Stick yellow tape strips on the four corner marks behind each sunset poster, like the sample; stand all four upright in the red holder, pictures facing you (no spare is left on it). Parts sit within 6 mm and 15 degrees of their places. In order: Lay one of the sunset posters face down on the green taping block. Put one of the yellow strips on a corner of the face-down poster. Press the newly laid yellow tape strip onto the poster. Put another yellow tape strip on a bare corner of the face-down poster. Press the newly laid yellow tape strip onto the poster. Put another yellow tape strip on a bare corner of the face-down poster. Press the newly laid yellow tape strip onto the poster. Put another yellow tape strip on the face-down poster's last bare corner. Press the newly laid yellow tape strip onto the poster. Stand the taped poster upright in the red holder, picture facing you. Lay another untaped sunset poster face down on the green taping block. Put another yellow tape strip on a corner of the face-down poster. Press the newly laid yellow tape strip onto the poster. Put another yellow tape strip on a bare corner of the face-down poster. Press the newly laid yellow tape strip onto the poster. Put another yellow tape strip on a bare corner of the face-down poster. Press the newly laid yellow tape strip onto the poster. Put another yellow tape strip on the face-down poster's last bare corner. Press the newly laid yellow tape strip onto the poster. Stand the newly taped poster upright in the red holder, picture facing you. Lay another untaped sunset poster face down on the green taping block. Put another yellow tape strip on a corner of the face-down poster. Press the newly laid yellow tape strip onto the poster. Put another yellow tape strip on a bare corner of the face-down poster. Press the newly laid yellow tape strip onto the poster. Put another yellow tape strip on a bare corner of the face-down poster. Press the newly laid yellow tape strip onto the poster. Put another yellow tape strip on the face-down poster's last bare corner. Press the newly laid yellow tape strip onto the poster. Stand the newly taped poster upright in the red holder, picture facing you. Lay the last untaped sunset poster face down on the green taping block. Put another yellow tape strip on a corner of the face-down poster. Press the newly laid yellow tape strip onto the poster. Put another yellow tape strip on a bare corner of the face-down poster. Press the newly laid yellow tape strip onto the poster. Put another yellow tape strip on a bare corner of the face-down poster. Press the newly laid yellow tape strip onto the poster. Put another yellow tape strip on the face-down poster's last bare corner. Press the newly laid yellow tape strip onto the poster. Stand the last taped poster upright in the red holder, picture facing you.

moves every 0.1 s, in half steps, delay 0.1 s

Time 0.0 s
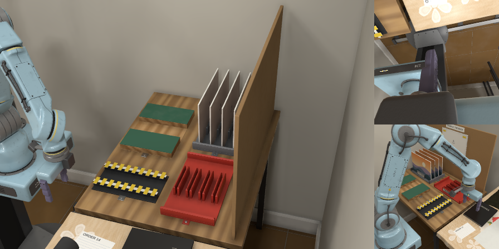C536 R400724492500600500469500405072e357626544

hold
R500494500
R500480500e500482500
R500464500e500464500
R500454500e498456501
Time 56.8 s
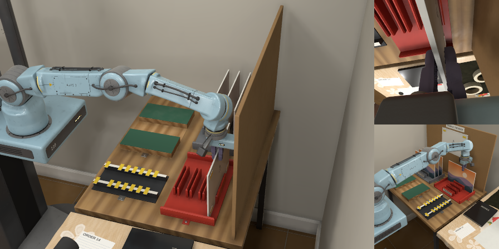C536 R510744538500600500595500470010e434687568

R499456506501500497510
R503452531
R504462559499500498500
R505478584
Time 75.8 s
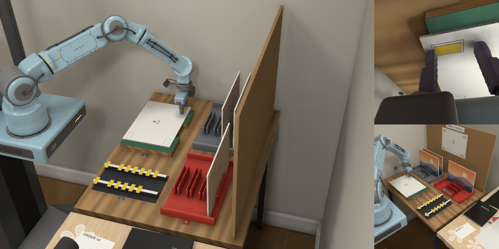C536 R483781663500600500469500405044e419680654

R496508490
R500516500
R500520500
R500520500
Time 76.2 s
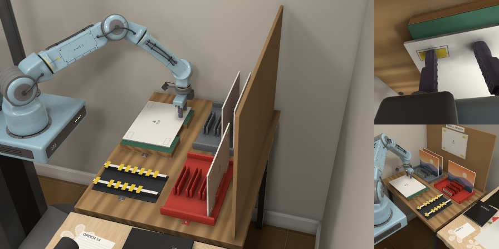C536 R482783661500600500469500405044e419680654

hold
hold
R499494494
R496474482
R487470445
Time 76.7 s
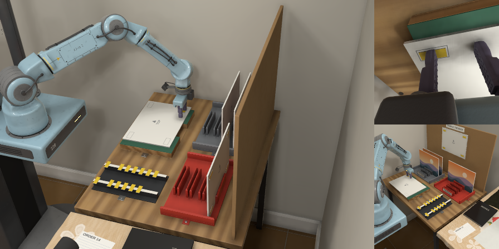C536 R482782660499600500469500405044e419677653

R477484410
R476496393
R473498389500498500500
R473498389e515464441
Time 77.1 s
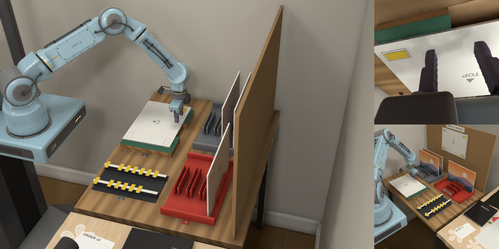C536 R477778640500600500469500405044e422666641

R473500392
R473500392
R475500391
R473500392
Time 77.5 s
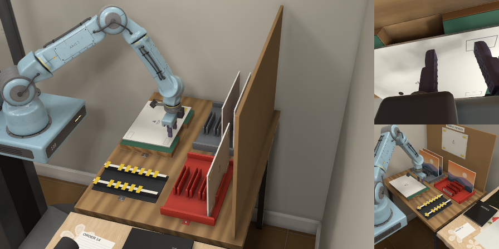C536 R471778616500600500470500405044e425660626

R472500390
R473500392
R475500391
R473500389
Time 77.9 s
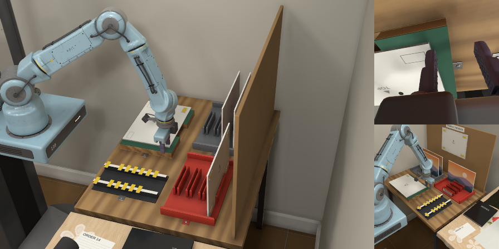C536 R464778592500600500470500405044e427656606

R475500395
R479500414
R483500435
R491500466
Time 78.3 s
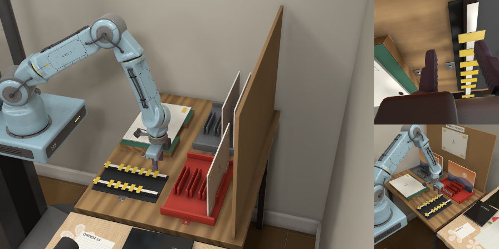C536 R459778570500600500470500405044e427655591

hold
hold
hold
hold
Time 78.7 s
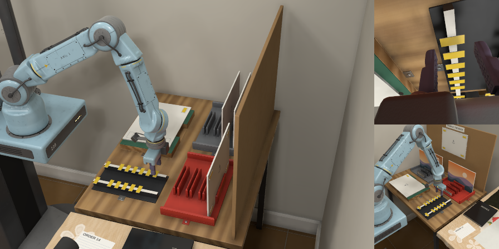C536 R459778569500600500470500405044e427655590

R497516499
R494532499
R496532498
R496524498
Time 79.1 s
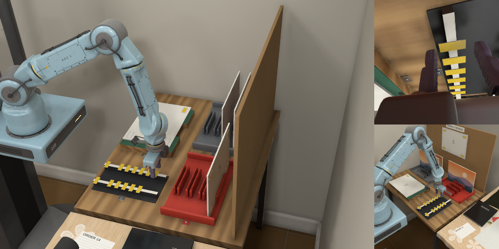C536 R458783568500600500470500405044e429659588

R498514497
hold
hold
R500500500500500500487
hold
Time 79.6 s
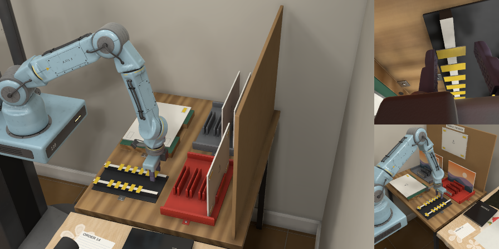C536 R458785568500600500470500405044e429660587

hold
hold
R501498502500500500496
R499480503e495486515
